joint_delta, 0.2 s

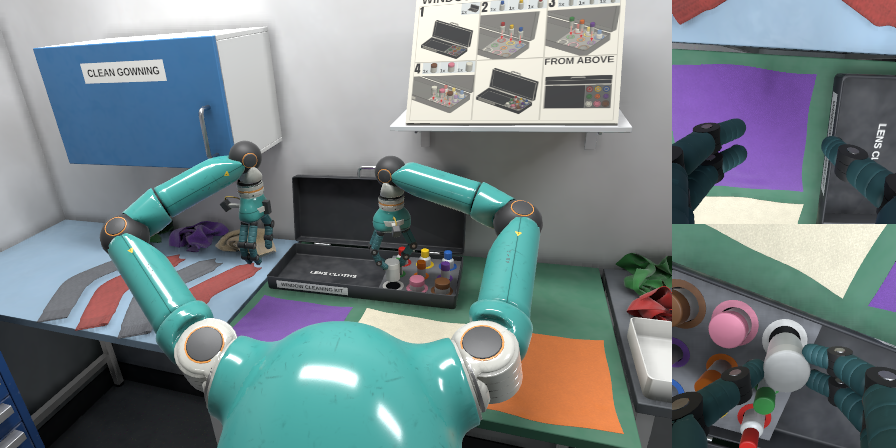R joints 139 54 -74 88 109 -102 -35, 534 -75 101, 0 1 -100, -21 98 1, 28, tips 0 -23 145, 12 22 146, -12 24 146. L joints 153 82 -83 101 -60 107 43, 473 238 168, 0 0 -100, 98 -22 0, 59, tips 0 39 145, 12 -38 147, -12 -37 146. Torso joints 263. Base. Camera -530 -111 698, 90 14 -42, 12 -99 -8

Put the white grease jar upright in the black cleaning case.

R493503492512495516503485t500508498i500494498m500493498 L500501500500500500500501t500500500i500500500m500500500
